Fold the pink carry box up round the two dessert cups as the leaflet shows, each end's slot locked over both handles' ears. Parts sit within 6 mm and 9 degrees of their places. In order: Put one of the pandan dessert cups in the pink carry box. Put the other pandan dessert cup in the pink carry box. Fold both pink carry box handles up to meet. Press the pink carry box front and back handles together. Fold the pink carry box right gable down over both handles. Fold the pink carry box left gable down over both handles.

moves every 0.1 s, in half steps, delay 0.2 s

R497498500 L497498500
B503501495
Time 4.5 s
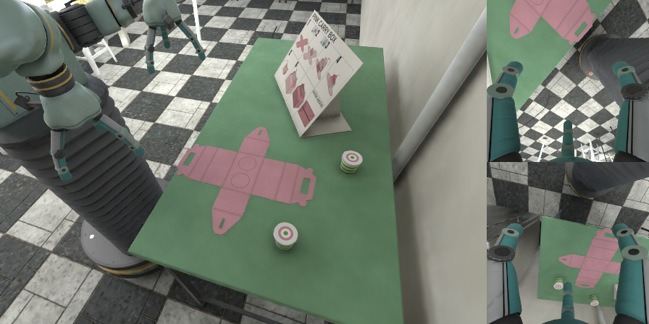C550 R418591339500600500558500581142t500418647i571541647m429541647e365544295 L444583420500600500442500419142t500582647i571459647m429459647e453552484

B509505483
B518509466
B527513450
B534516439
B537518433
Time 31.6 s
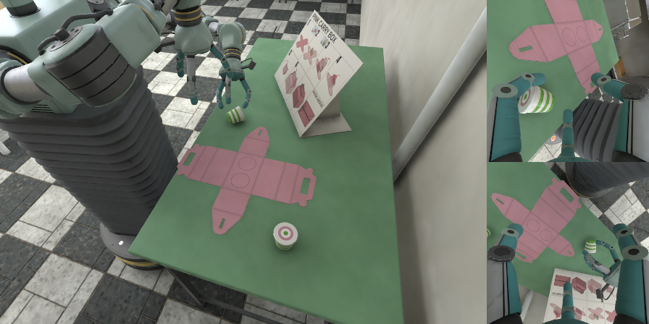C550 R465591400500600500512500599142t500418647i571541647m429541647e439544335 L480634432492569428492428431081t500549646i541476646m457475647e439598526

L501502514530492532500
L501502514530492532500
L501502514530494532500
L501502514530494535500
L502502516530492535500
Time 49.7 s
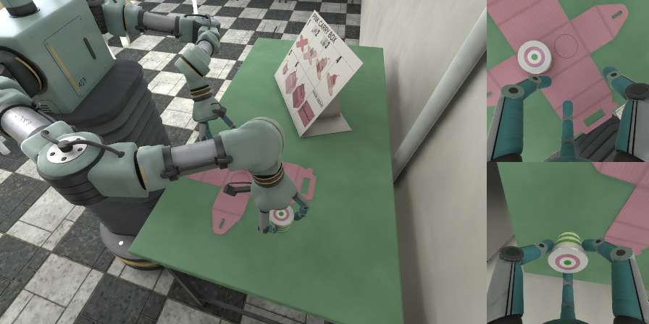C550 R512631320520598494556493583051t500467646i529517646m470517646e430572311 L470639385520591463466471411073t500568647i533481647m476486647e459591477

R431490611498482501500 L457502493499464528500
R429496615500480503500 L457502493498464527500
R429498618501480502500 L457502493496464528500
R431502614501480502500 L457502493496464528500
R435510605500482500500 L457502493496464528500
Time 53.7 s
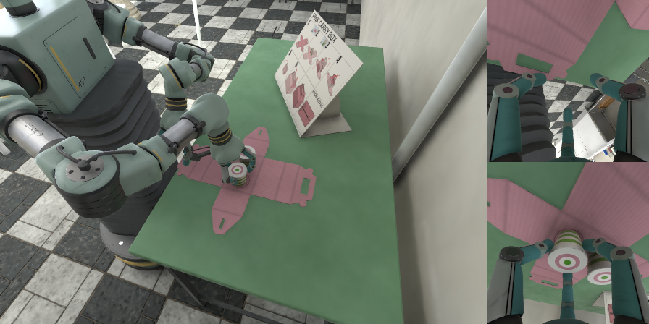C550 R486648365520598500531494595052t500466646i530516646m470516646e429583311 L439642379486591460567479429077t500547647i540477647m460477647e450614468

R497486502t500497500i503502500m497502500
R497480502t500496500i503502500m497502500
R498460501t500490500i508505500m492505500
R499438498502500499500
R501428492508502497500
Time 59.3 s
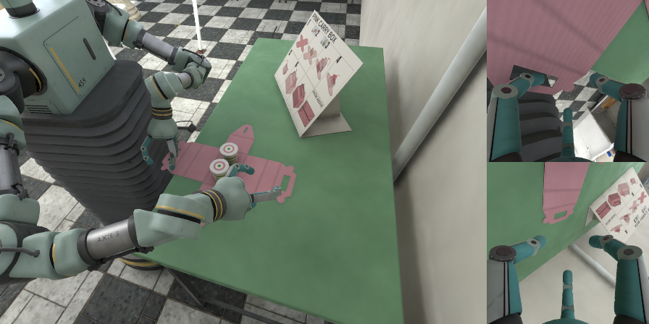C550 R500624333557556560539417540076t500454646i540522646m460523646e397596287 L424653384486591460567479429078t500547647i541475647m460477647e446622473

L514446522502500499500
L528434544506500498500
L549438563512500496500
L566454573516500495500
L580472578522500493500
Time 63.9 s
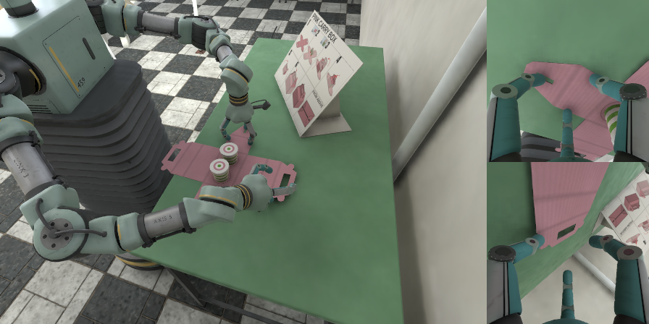C550 R513643349559556558539417541078t500451647i540522646m460523646e409607300 L488656413500600500564500423077t500546646i540476646m460476646e459592477

R482452519
R477448520 Li499503501
R471446522504500502500t500505500
R467444520t500501500 Lm500503501
R465446514t500498500 Li500503501
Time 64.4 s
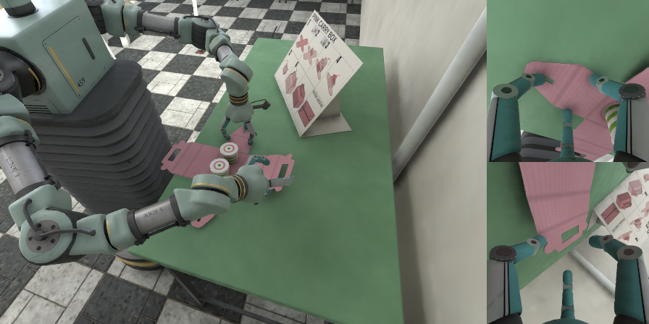C550 R510634352558556558539417541074t500456646i540522646m460523646e408602296 L488655413499600500564500423077t500547647i540476646m460477647e459592477

R464452512t500497500 Lm500502501
R470464510
R480478507
R504504499t500499500
R526526491
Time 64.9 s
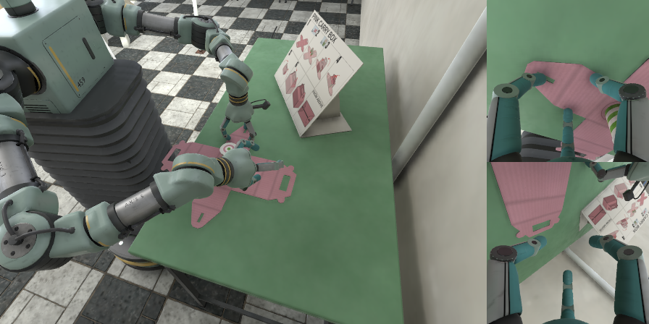C550 R503624354559556558539417540075t500454646i540522646m460523646e404598292 L488655413500600500564501423077t500547647i540477647m460477647e459592477

R539544482 Lt500500499
R541552478
R536552475 L497514502
R531550474 L497510502
R525542471505494496500 L497506502t500500501m499502501
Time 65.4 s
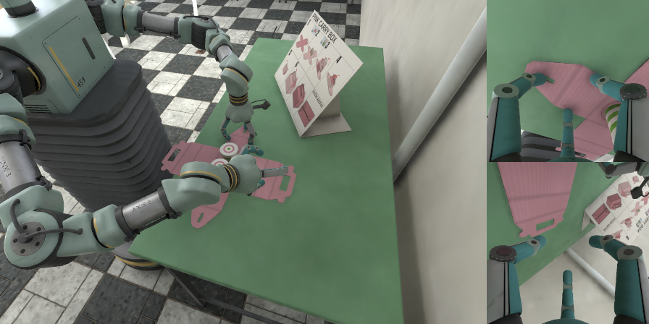C550 R509631351558556559540417540076t500454646i540522646m460523646e408602296 L488655413499600501564501423077t500547646i540477647m460477647e459592476

R521534471510486493500 L498504504
R520526470513480487500 L500502503m499501501
R518524474515478486500 L498498501t500499500
R514524482511484489500 L498492501i500502500m499501500
R508522491 L495482504497502500500
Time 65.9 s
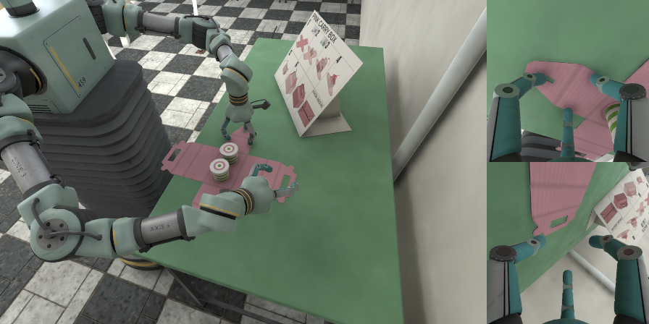C550 R514640344556550566533413538076t500454646i540522646m460523646e411607302 L488655413499600501564501423077t500547647i540477647m460477647e459591477

R504514499 L477464513494504499500i499500500m499500500e498498530
R498506501499500498500 L459448522489506499500i500498500m500499500e496496554
L443452524482510499500
L440464523474514499500
L439482519468518502500
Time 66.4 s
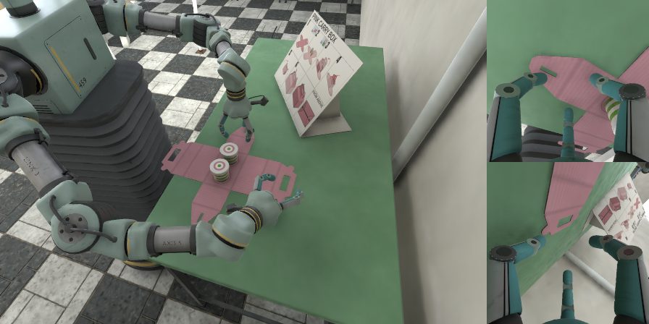C550 R516644343554545571527411536076t500454646i540522646m460523646e414609305 L485651414500600498563498422076t500546647i540478647m459478647e459591481

L441490515466520501500
L440496513464522502500
L440498513463522501500
L440500513461522502500
L440500513461522502500
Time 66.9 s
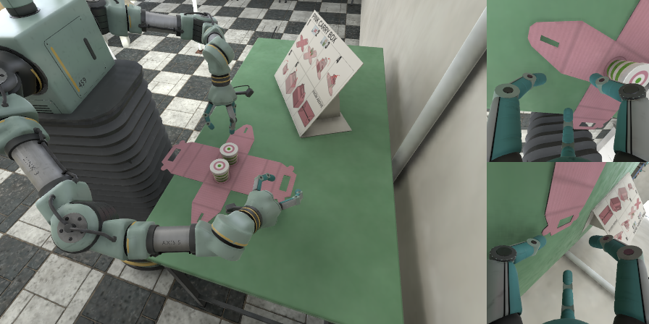C550 R516644343554545571527411536076t500454646i540522646m460523646e414609305 L472646417498597476553481417077t500546647i540477647m459477647e453597499

L439500512461522502500
L440500511462522499500
L440502511462522499500
L441502512463522501500
L441502512463522501500
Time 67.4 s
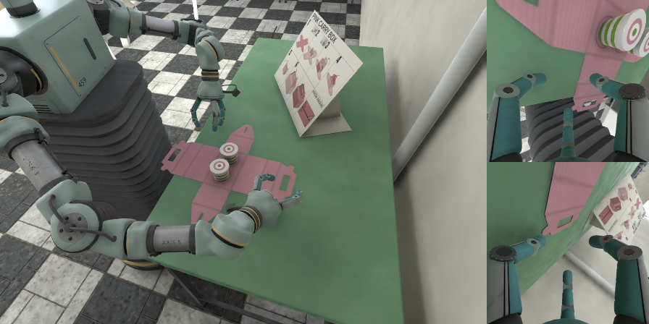C550 R516644343554545571527411536076t500454646i540522646m460523646e414609305 L458646419490585449538455419077t500546647i540477647m459477647e440610516

L441502512463522501500
L440502511461522502500
L440502511461522502500
L442502509461522502500
R498496501 L444500510464520500500
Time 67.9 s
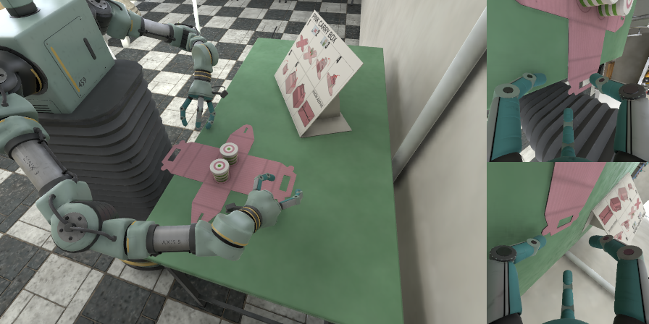C550 R516644343554545571527411536076t500454646i540522646m460523646e414609305 L446647421480568430525434429077t500546647i540477647m459477647e427618527

L460500508474514499500
hold
L493498500
hold
hold
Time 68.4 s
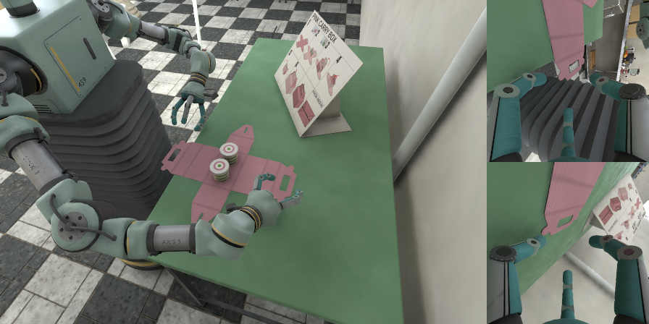C550 R516644343554545571527411536076t500454646i540522646m460523646e414609305 L437647422471553420518421441077t500546647i540477647m459477647e419621531

L497498500
hold
L494498499
hold
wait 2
L519494495513494500500
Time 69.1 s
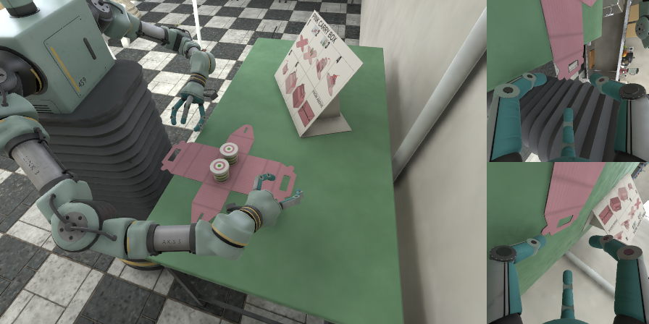C550 R516644343554545571527411536076t500454646i540522646m460523646e414609305 L436647422471553420518421441077t500546647i540477647m459477647e419621530

L541490491526486501500
L559486488534480499500
L563486487537478499500
L563486487539476498500
L563486487539476498500
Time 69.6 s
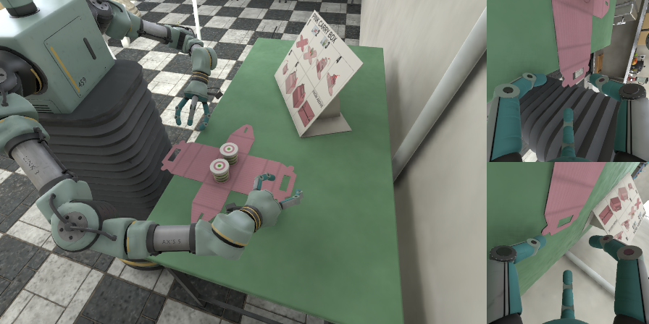C550 R516644343554545571527411536076t500454646i540522646m460523646e414609305 L445646420478566428524432431077t500546647i540477647m459477647e428617526

L563488487539476498500
L563490487539478498500
L563494487540478500500
L563496487540478500500
L563500487539476498500
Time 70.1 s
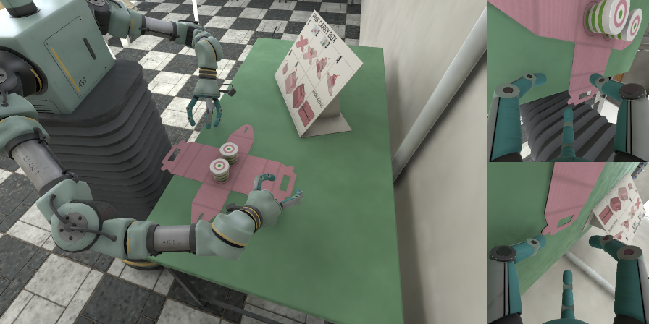C550 R516644343554545571527411536076t500454646i540522646m460523646e414609305 L459645418489584447537454419077t500546647i540477647m459477647e442608514

L563502487539476498500
L563506487537478499500
L565508486537478499500
L563510487539478498500e537460411
L562510485539478498500
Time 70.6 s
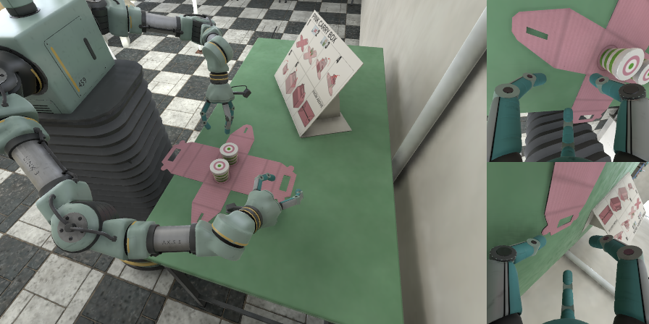C550 R516644343554545571527411536076t500454646i540522646m460523646e414609305 L474646415496596472551477417077t500546647i540477647m459477647e453597499

L562510485539478498500
L560508487536478498500
L542504493526484498500
hold
L504498502
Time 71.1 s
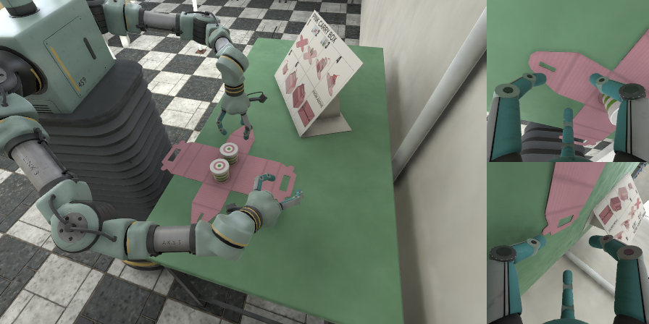C550 R516644342554545571527411536076t500454646i540522646m460523646e414609305 L486649413499600496563498422077t500546647i540477647m459477647e459590482

hold
hold
hold
R493494513492510506500 L497516500
R489492526486520511500 L498532501
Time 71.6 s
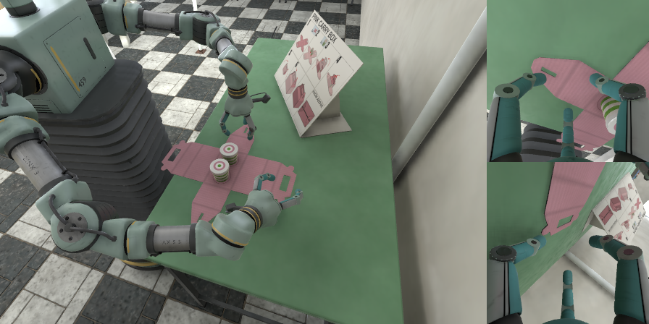C550 R516644343554545571527411536076t500454646i540522646m460523646e414609305 L488649413500600500564500423077t500546647i540477647m459477647e459588478

R486500531484524512500 L497538502
R488512527487520510500 L498532504
R492518519492512506500 L498526504
R496518511 L498522501
R497512512 L498520501m501500500
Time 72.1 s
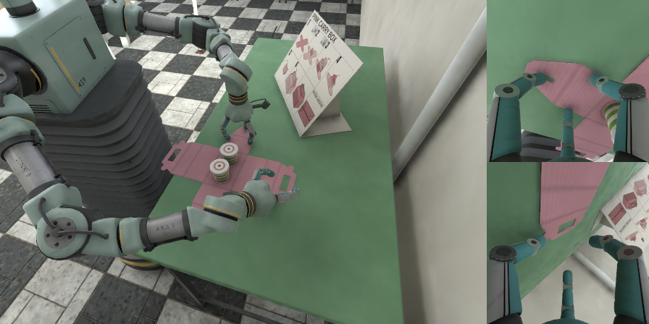C550 R515645346559555560538416540076t500454646i540522646m460523646e410608301 L487655413500600500564500423077t500546647i540477647m459477647e459592477

R497506515
R497500520 Li499501500
R496500521
R498496517
R498494514501500502500 Lt500501500
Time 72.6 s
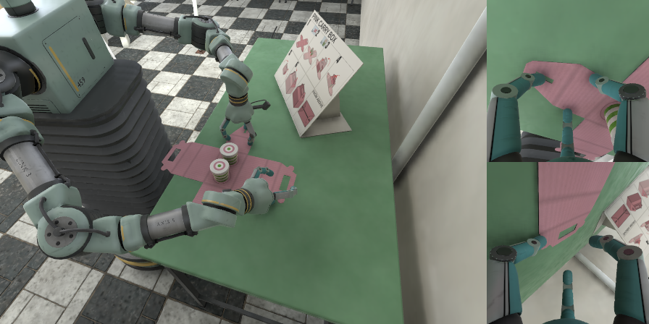C550 R514647349559556558539417540076t500454646i540522646m460523646e410609302 L488655412500600500564500423078t500546647i541475646m460476646e459592476

R497490512
R496486511 Li499503501m500502501
R496484511 Lt500502500
R494480512
R494476512 Li498504501m500503501
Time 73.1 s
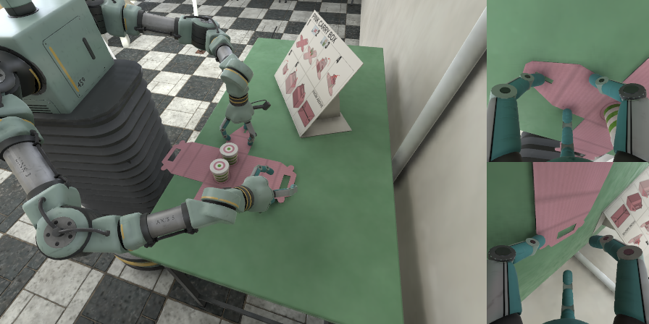C550 R514646349559556558539417541077t500452647i540522646m460523646e410608301 L488655412500600500564500423078t500546646i541475646m460476646e459592477

R491470512t500502500
R488462514
R484458515t500503500 Lt500502501i498504502
R481452517
R476448518
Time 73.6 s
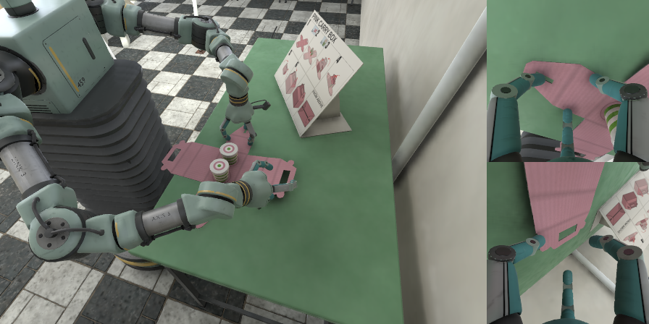C550 R513641350560556557539417541077t500452646i540522646m460523646e410605299 L488655413499600500564501423078t500546646i541476646m460476646e459592477

R471444522 Lm500503501
R465446524 Li498505501
R461448525t500501501
R459454526 Lm500503501
R467466523
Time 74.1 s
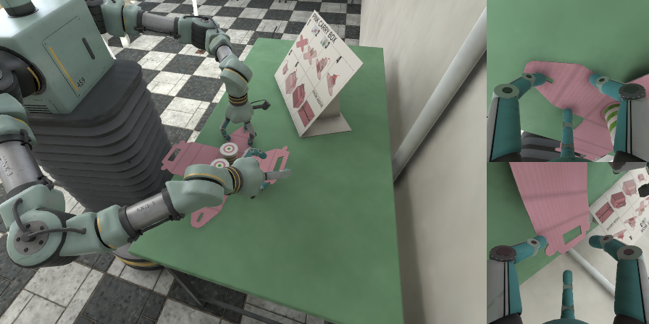C550 R508630351560556557539417541075t500454646i540522646m460523646e407600295 L488655413500600501564501423078t500547647i541476647m460476646e459592477

R477480520 Lm500503501
R502506509t500499500
R523530500t500498500 Li497505500
R538548491 Lm500503501
R540554487t500497500 Lt500501500
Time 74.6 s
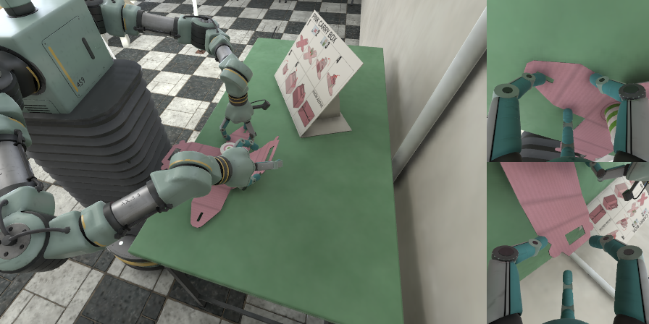C550 R505626353559556558539417541075t500455647i540522646m460523646e405598293 L487655413500600501564501423077t500547647i541477647m460477647e459592477

R537556482 L498514504
R531554478503498500500 L498508504
R527544472506492495500 L498506504
R522534470511486491500 L498504501
R518528468514480489500t500501500 L498502501m501502501
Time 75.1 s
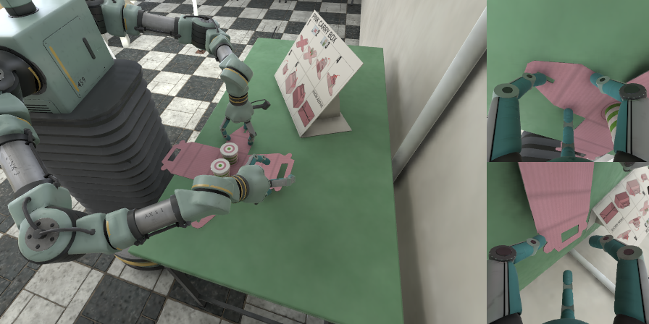C550 R513637348558555560538417540076t500453647i540522646m460523646e410604298 L488655413499600500564501423077t500548647i540477647m459478647e459592477

R517524472515480486500 L498498501t500499500
R514522482510486490500 L498492501i499503500
R508522491505492494500 L495482504i499502500
R504514499 L479464511494502499500i501498500m501501500
L457448520489506499500i501497500m500498499
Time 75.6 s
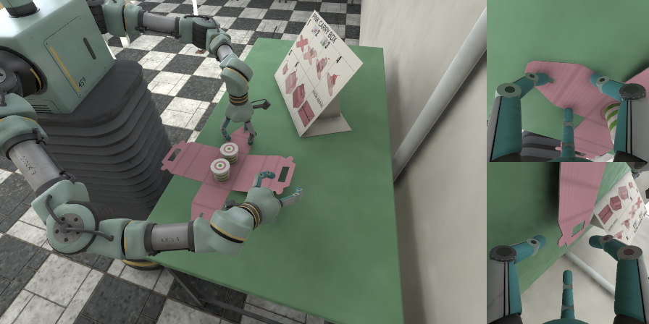C550 R516643343554546571528411536076t500453647i540522646m460523646e414608305 L488655413500600500564500423074t500547647i539481647m460479648e459591477

R497498502 L443450524482512499500i502497500
L438464525474516499500
L439480519468518502500e474542578
L441492515466520501500i500499500e468550577
L440496513464520502500e462556575
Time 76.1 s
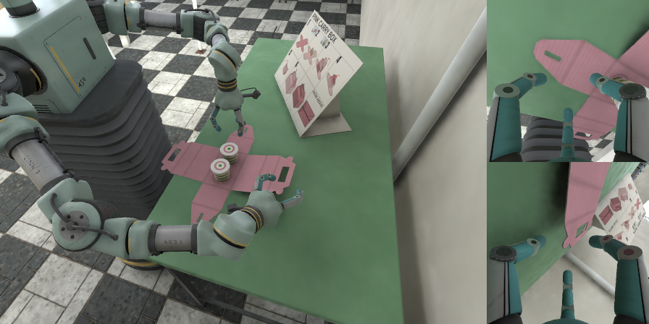C550 R517644343554545571527411536076t500453647i540522646m460523646e415609306 L477646416500599486558489419077t500547647i540478647m460477647e457592492

L440498513463522501500
L440500513461522502500
L440500513463522501500
L441500512463522501500
L440500511463522501500
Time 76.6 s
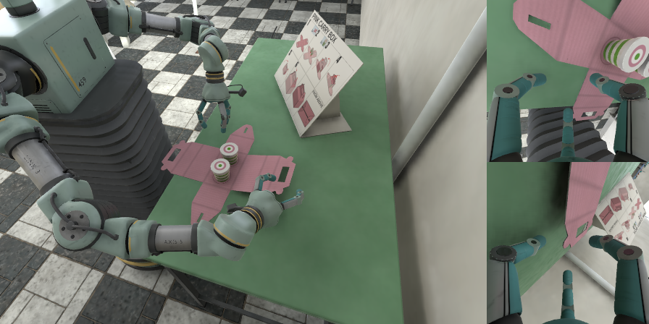C550 R517644343554546571527411536076t500453647i540522646m460523646e415609306 L465646418494592460544467417077t500547647i540477647m460477647e447603508

L440502511461522502500
L440502511461522502500
L441502512460522500500
L440502511462522499500
L440502511462522499500
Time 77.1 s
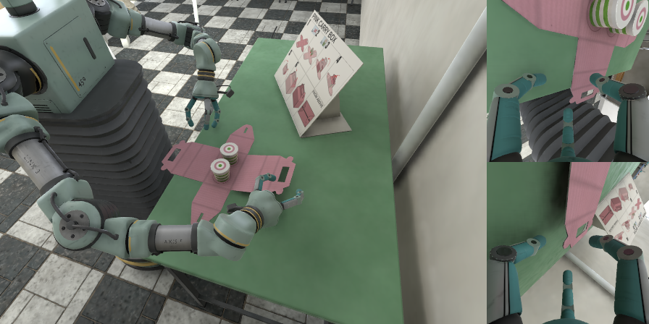C550 R517644343554546571527411536076t500453647i540522646m460523646e415609306 L452646420485577438531444423077t500547647i540477647m460477647e435613521

L440502511463522501500
L440502511463522501500
L444500510464520502500
L460500508473514501500
hold
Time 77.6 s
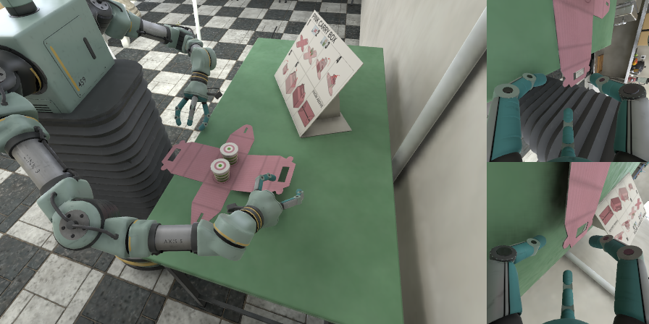C550 R517644343554546571527411536076t500453647i540522646m460523646e415609306 L439647422474558423520425437077t500547647i540477647m460477647e422620529

hold
L497498500
hold
hold
Rt500496500i490494501m510494501
Ri493496503m507496503
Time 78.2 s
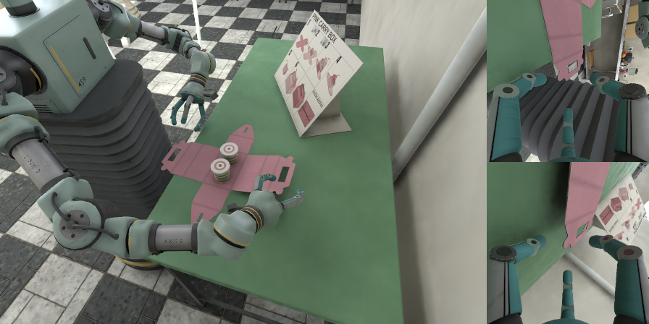C550 R517644343554546571527411536076t500453647i540522646m460523646e415609306 L437647422471553420519421442077t500547647i540477647m460477647e419621530

Ri493496503m507496503
Ri493496503m507496503
Ri492496502m508496502
Ri491495501m509495501
Ri489494499m511494499
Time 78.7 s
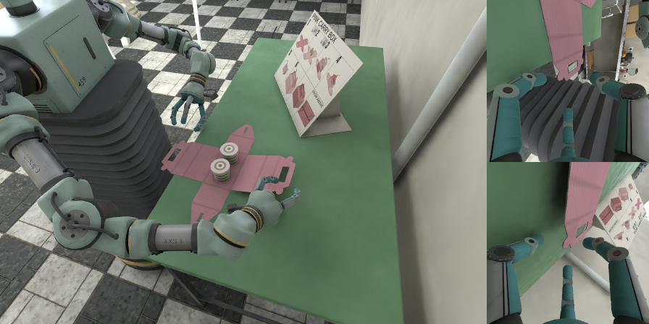C550 R517644343554546571527411536063t500450647i530517650m470517650e415609306 L437647422471553420519421441077t500547647i540477647m460477647e419621530

Ri488493498m512493498
Ri488493498m512493498
Ri488493497m512493497
hold
Rm505497498
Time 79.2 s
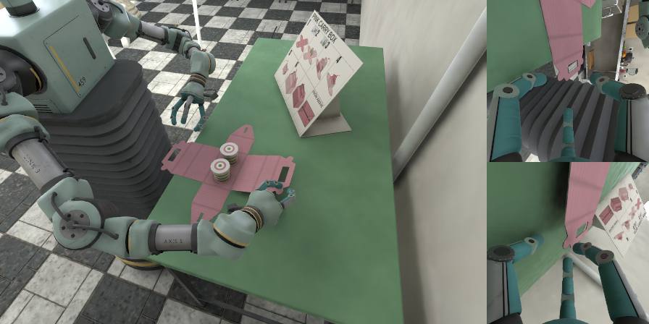C550 R517644343554546571527411536036t500450647i512507648m488507648e415609306 L437647422471553420519421441077t500547647i540477647m460477647e419621530

hold
hold
Lt500504500i488507501m512506501
Li493504503m507504503
Li493504503m507504503
Li493504502m507504502
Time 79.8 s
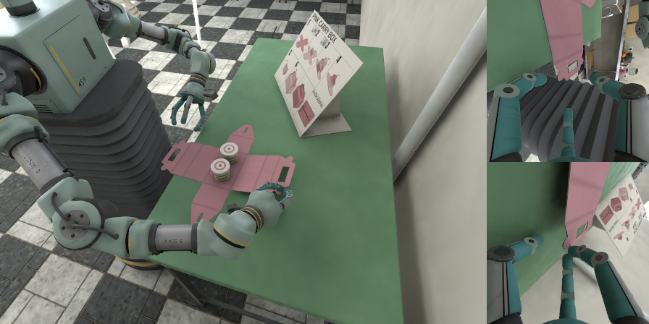C550 R517644343554546571527411536029t500450647i508504647m492504647e415609306 L437647422471553420519421441070t500549647i535480648m465480648e419621530

Li491505501m509505501
Li490506500m510506500
Li489507499m511506499
Li488507498m511507499
Li488507498m512507498
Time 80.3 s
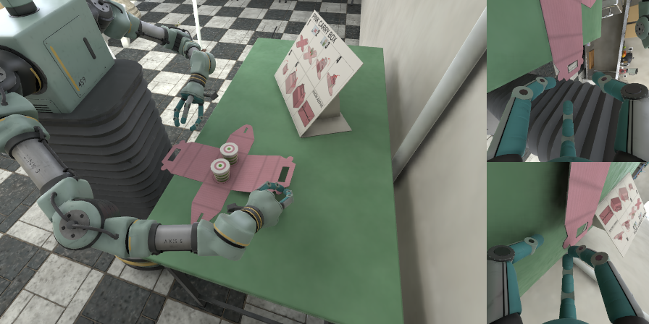C550 R517644343554546571527411536029t500450647i508504647m492504647e415609306 L437647422471553420519421441054t500551647i523486650m476486650e419621530

Li489506497m512507497
hold
hold
hold
R497490502 L496534495
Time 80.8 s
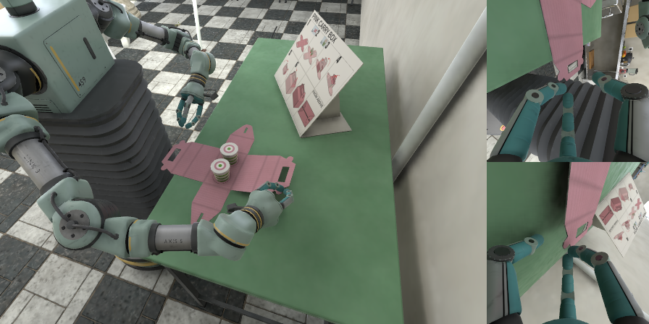C550 R517644343554546571527411536029t500450647i508504647m492504647e415609306 L437647422471553420519421441031t500551647i509495647m491495647e419621530

R498484504500502500500 L496568491500502500500
R501482512 L493588485
R503486520 L490578480
R506492528 L487556470
R507494532 L482534461
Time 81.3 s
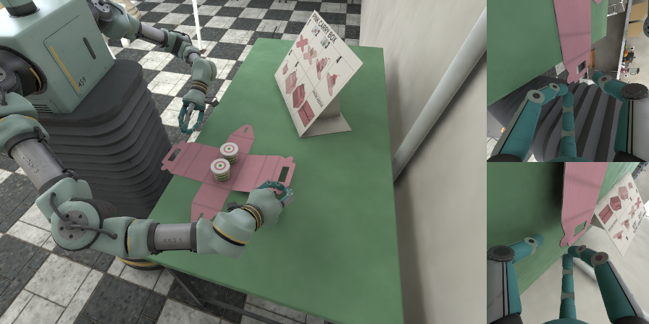C550 R517643343554546571528411536029t500450647i508504647m492504647e415608305 L436656421470552420518421441029t500551647i508496647m493496647e418625528

R509496531 L481516449
R508496530499498498500 L479504446
R507498532490494497500 L483490458
R506498531482490493500 L490478480
R504494525482488493500 L495462494
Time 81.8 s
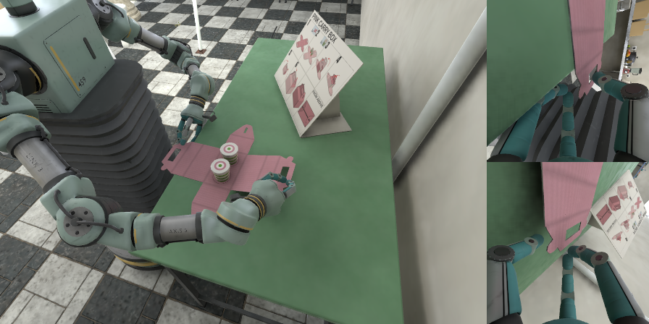C550 R519642350554546571527411537029t500450647i508504647m492504647e417608308 L433664411470552420518421441029t500551647i508496647m493496647e418632520

R499492516486490495500 L498446501501498502500
R497486510490492497500 L502428499503492508500
R493478508489490499500 L506414495507486515500
R486458511485482497500 L511408491509478521500
R476436518479474496500 L517410489511474524500
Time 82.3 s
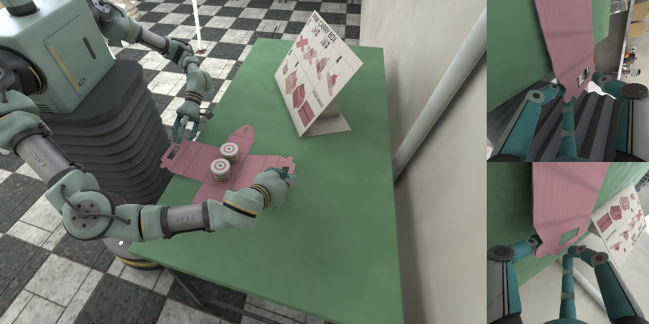C550 R520642354551551569522414547029t500450647i508504647m492504647e420606309 L432656409471553420520422441029t500551647i508496647m493496647e421630520

R464418525477468493500 L525412483512470526500
R453414528477464493500 L533412480513470527500
R437414533478462491500 L542410473513468527500
R424414536480462490500 L553412467513466527500e560472447
R412420537483464488500t500501500 L559418462512466526500i498502499
